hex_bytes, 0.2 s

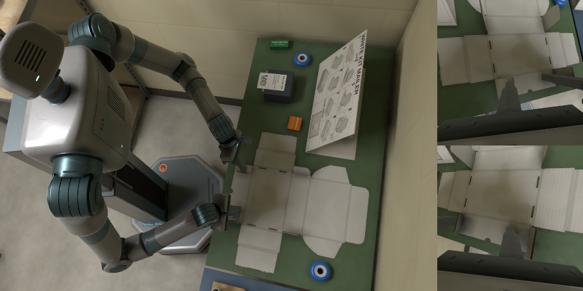R -181 1466 291, 31 92 24, -17 31 -94, 0. L -146 1414 441, 19 93 -31, -25 -26 -93, 0. Camera 1483, -16 92 35, 99 17 0

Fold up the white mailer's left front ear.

8057FC806800800800FFB7CA8508F5800800800FFF
